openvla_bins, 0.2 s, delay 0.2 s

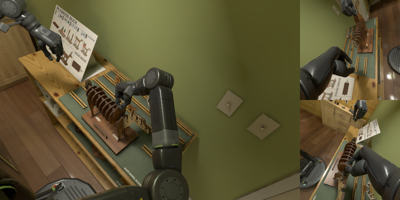R -117 20 713, -33 72 61, -68 -63 38, 0, tips 15 37 124, 16 53 126, 7 44 65, -10 42 58, -21 41 53. L -417 -180 795, -14 63 76, -98 -20 -2, 5, tips 15 -33 125, 16 -61 125, 6 -44 74, -10 -40 66, -21 -39 60. Base. Camera 1703, 14 -63 -76

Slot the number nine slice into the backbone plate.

127 133 134 128 128 128 0 128 128 128 128 128 128 128 128 128 128 128 128 128 128 128 128 128 128 128 128 128 14 128 128 128 128 128 128 128 128 128 128 128 128 128 128 128 128 128 128
